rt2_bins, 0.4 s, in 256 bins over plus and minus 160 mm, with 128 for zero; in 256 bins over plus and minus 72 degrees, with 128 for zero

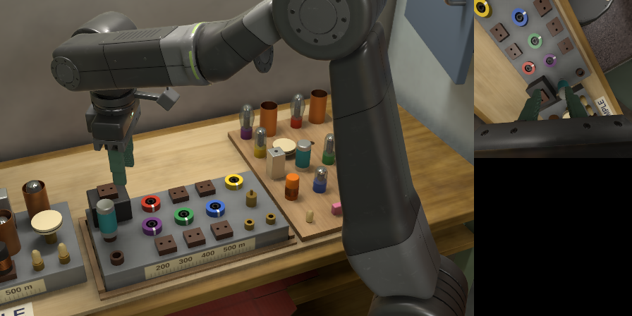R 494 251 990, 0 0 -100, -82 57 0, 40. Base. Camera -268 468 1575, 70 -40 -59, -49 -87 1

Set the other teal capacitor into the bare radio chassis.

0 135 57 123 128 128 139 145 128 128 128
